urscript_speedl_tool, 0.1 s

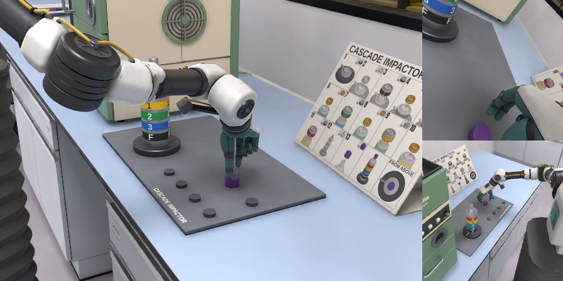R 50 527 1092, 0 100 0, 19 0 98, 50, tips 15 14 124, 24 79 125, 7 80 125, -10 40 66, -22 39 60. Base. Camera 581, 0 39 92, 100 0 0

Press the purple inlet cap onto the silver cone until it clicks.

speedl(in_tool([0.000, 0.000, 0.000, 0.00, 0.00, 0.00]), a=5)
rq_move(122)
set_thumb([0.000, 0.000, 0.000])
set_index([0.000, 0.000, 0.000])
set_middle([0.000, 0.000, 0.000])
set_ring([0.000, 0.000, 0.000])
set_little([0.000, 0.000, 0.000])
set_base([0.000, 0.000, 0.00])
